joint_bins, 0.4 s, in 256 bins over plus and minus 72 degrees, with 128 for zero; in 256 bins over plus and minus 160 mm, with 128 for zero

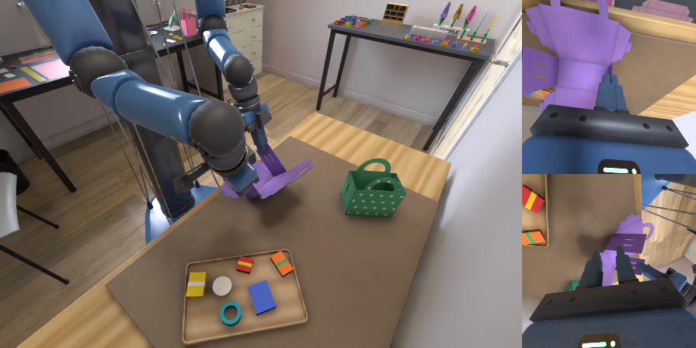R joints -2 18 81 22 -109 -74, 499 -125 159, -21 35 -91, -96 11 26, 26. L joints -31 -12 105 -12 -72 32, 409 71 98, 40 -1 -92, 1 100 0, 1. Torso joints 824. Base. Camera 768 -385 552, -45 56 -69, 77 64 2

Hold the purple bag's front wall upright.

128 130 126 128 126 120 71 102 114 112 65 170 196 1 128 128 128 128
